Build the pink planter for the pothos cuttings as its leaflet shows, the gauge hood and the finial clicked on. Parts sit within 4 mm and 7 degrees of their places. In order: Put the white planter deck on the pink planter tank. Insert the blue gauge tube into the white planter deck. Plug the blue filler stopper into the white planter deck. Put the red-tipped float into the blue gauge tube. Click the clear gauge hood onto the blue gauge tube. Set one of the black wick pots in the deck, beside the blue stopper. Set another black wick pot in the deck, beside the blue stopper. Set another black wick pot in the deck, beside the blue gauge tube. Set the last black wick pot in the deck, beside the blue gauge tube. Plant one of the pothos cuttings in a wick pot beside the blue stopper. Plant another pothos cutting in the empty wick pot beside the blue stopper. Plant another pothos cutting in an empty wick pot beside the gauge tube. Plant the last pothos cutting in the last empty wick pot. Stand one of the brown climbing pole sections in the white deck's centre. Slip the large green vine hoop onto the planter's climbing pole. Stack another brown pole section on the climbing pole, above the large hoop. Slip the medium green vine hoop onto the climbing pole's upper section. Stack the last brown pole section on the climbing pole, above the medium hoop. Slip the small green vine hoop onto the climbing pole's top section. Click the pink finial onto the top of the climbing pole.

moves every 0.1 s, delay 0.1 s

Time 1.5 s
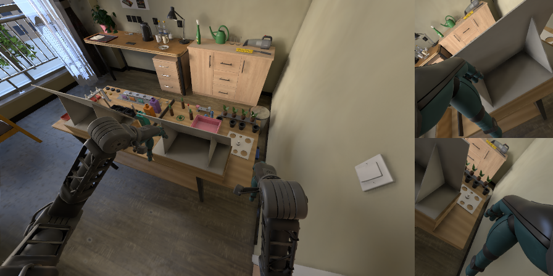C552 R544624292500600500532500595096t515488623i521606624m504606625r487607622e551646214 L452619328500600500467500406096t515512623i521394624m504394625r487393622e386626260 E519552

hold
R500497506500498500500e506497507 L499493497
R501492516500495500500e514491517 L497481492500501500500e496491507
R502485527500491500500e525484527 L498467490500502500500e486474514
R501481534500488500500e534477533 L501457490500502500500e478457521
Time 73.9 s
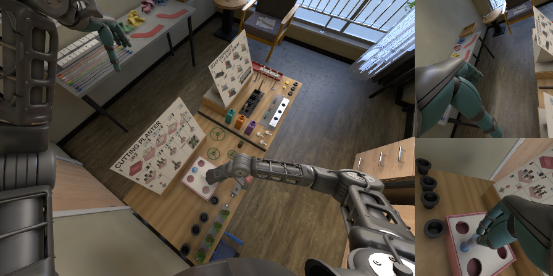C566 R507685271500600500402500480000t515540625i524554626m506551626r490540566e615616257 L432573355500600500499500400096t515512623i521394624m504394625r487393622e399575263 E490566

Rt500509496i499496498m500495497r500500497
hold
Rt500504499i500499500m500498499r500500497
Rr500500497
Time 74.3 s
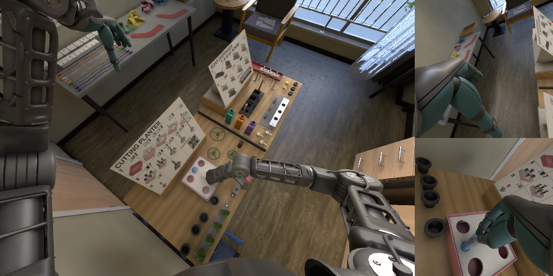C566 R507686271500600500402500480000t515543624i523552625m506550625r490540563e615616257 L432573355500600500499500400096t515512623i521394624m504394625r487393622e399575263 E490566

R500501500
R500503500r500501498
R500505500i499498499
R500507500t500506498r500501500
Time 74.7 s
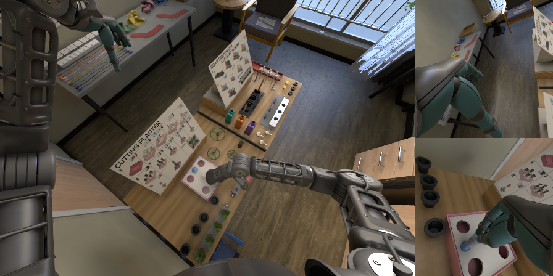C566 R507686271500600500402500480000t516543624i524552625m506550625r490541560e614616257 L432572355500600500499500400096t515512623i521394624m504394625r487393622e399575263 E490566

R500509500t500510497i499496499m499495498
R500511499t501512496i499495498m499494497r500501498
R500513499
R500500499t500511496r500501497
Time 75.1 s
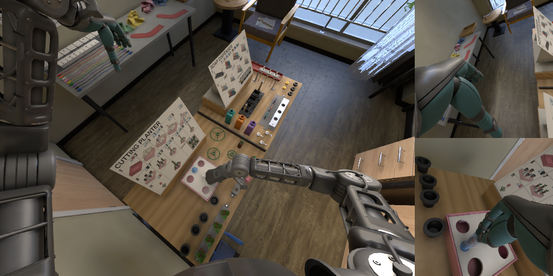C566 R507687273500600500402500479000t516544624i524552625m506549625r490542559e614618259 L432573357500600500499500400096t515512623i521394624m504394625r487393622e399576264 E490566

R500500498r500501498
hold
Rr500500499 L501499501
hold
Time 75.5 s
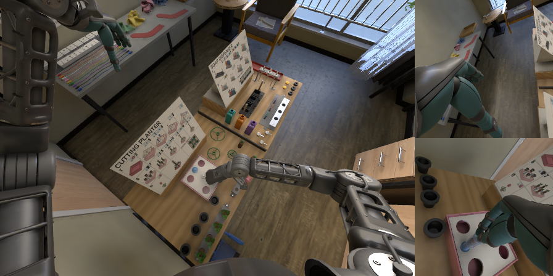C566 R507686271500600500402500480000t516544624i524552625m506549625r490543557e614617257 L432572355500600500499500400096t515512623i521394624m504394625r487393622e399575263 E490566

hold
hold
hold
R501500500t500507497i499498499m500499499
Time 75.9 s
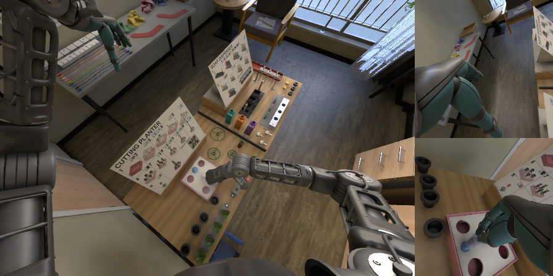C566 R507686271500600500402500480000t516544624i524552625m506549625r490543556e614617257 L432572355500600500499500400096t515512623i521394624m504394625r487393622e399575263 E490566

R501498500t499490501i501512502m501514502r500499503
R501489500t499470502i501528502m501531502r500498508
R500481500t499462501i500528501m500532501r500499507
R499479497t500471499i499520499m500521499r500499506
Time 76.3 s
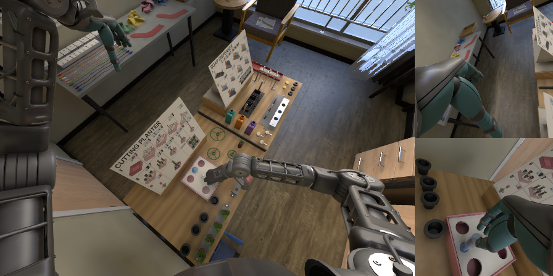C566 R507683271500600500402500480030t515526626i525572627m507571627r490541562e615616257 L432572355500600500499500400096t515512623i521394624m504394625r487393622e399575263 E490566

R496482492500499500500i499512498m500512498
R491491482500498500500r500499502
R486501471500498500500
R482508460500497500500
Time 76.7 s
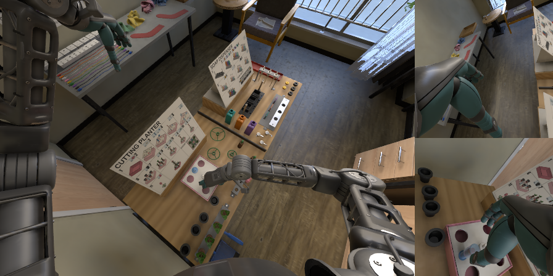C566 R505678267500600500403500478068t515505624i524588625m507588625r490540566e616616259 L432573357500600500499500400096t515512623i521394624m504394625r487393622e399576265 E490566

R480512454500496500500
R479514452500495500500
R478514452500495500500
R478514452500495500500
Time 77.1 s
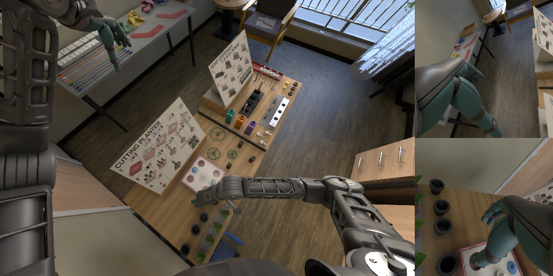C566 R496682246500600501404500472069t515505624i524588625m507589625r490540566e609624253 L432572355500600500499500400096t515512623i521394624m504394625r487393622e399575263 E490566

R478514452500495500500
R478515452500495500500
R479515452500495500500
R479514452500495501500
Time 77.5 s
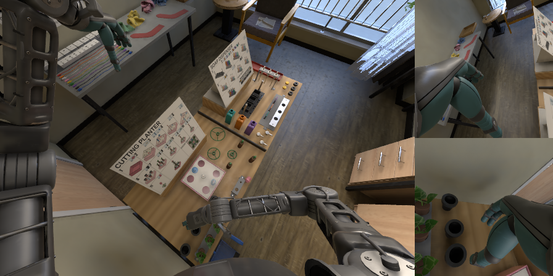C566 R486689225500600501406501465069t515505624i524588625m507589625r490540566e598634247 L432572355500600500499500400096t515512623i521394624m504394625r487393622e399575263 E490566

R478514452500496501500
R478515453500496500500
R479516454500496500500
R483516461500497500500
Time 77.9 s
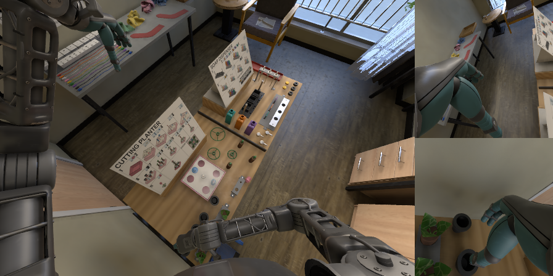C566 R476695204500600501409500459069t515505624i524588625m507589625r490540566e587642237 L432572355500600500499500400096t515512623i521394624m504394625r487393622e399575263 E490566

R487516470500497500500
R493517483
R497517493499499501500
R500511499
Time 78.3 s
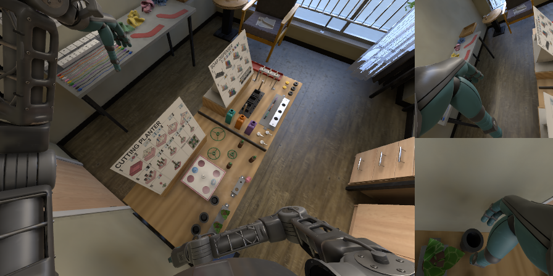C566 R471703193500600500410500455069t515505624i524588625m507589625r490540566e578646229 L432572355500600500499500400096t515512623i521394624m504394625r487393622e399575263 E490566

hold
hold
R500500500
R500501500t500507500i500495500m500495500
R500508499
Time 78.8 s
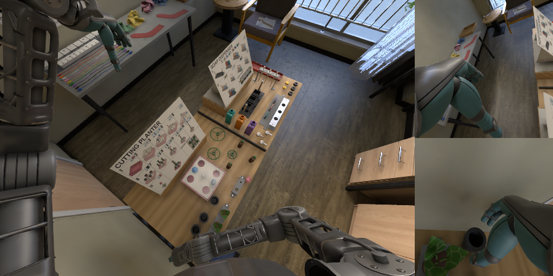C566 R471704193499600500411499455066t515506624i524587625m507588625r490540566e578646230 L432573355500600500499500400096t515512623i521394624m504394625r487393622e399575263 E490566

R500514498t500506500i500495500m500495500
R500514498500499500500t500505500i500495500m500495500
R500510500t500504500i500495500m500495500
R499505501t500504500i500495500m500495500
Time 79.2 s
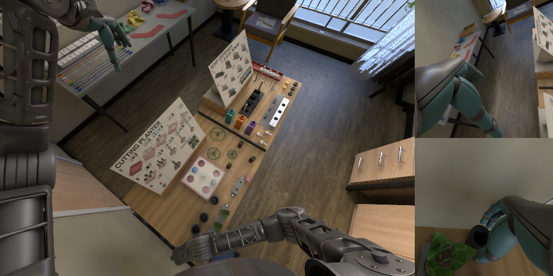C566 R471710192499600500411500455051t515514624i524580625m507581625r490540566e577646229 L432572355500600500499500400096t515512623i521394624m504394625r487393622e399575263 E490566

R500502500t500504500i500495500m500495500
Rt500504500i500495500m500495500
Rt500499500i500499500m499500500
Rt500506499i500498499m500498499r500500499
R500498500t501514498i499495499m500495499r500500497
